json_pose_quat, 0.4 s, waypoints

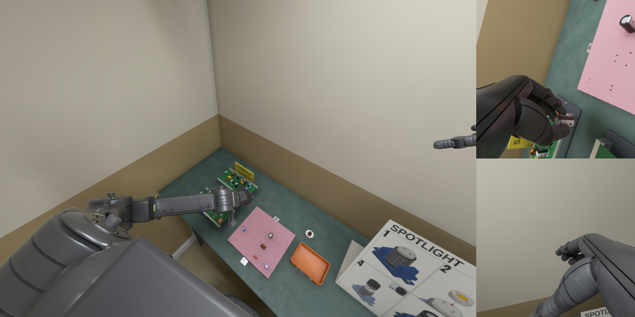R 480 -163 582, 46 58 -68, 77 -63 -1, 81, tips 13 -10 103, 18 89 104, 3 90 105, -11 90 102, -24 88 86. L 452 210 96, 19 30 -94, -83 56 1, 9, tips 13 -27 104, 20 -49 105, 6 -48 105, -8 -33 49, -18 -34 44. Base. Camera 123 39 757, 60 34 -72, 49 -87 0
{"right": {"position": [0.480, -0.163, 0.582], "rotation": [0.178, -0.829, -0.389, -0.361], "gripper": 0.081, "thumb": [0.013, -0.010, 0.103], "index": [0.018, 0.089, 0.104], "middle": [0.003, 0.090, 0.105], "ring": [-0.011, 0.090, 0.102], "little": [-0.024, 0.088, 0.086]}, "left": {"position": [0.452, 0.210, 0.096], "rotation": [0.156, -0.458, 0.870, 0.089], "gripper": 0.009, "thumb": [0.013, -0.027, 0.104], "index": [0.020, -0.049, 0.105], "middle": [0.006, -0.048, 0.105], "ring": [-0.008, -0.033, 0.049], "little": [-0.018, -0.034, 0.044]}, "base": [0.000, 0.000, 0.000]}

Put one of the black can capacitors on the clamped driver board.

{"right": {"rotation": [0.179, -0.827, -0.393, -0.361]}, "left": {"position": [0.402, 0.333, 0.085], "rotation": [0.160, -0.459, 0.870, 0.086], "gripper": 0.000, "thumb": [0.013, -0.040, 0.100], "index": [0.019, -0.044, 0.104], "middle": [0.005, -0.041, 0.102], "ring": [-0.008, -0.034, 0.048], "little": [-0.018, -0.035, 0.043]}}
